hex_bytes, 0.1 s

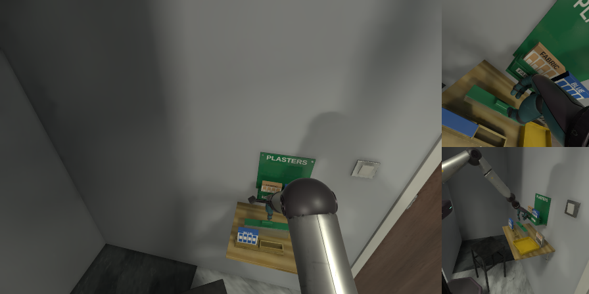R 217 796 623, -1 100 0, 17 1 99, 28, tips 15 26 124, 23 69 125, 6 68 125, -10 40 66, -21 39 60. Base. Camera 1787, 0 57 82, 100 0 0

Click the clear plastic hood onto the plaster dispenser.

8027FE82F800800800B5C800800800800800800800800800800800800800800800800800800
